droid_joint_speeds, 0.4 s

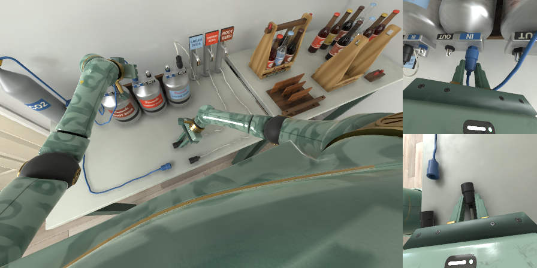R joints 33 21 -58 64 100 -60 117, 414 -47 18, -3 68 -74, 100 4 0, 23. L joints 53 4 -39 63 39 -61 27, 691 42 261, 70 -31 -64, 40 92 0, 22. Torso joints 413. Base. Camera 101 -24 690, 42 -18 -89, -39 -92 0

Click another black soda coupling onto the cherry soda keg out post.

[0.21, 0.21, -0.21, 0.68, -0.51, -0.17, 0.36, 0.88, -0.04, 0.02, 0.04, 0.07, 0.03, -0.09, 0.08, 0.67, 0.000, 0.000, 0.000, 0.000]
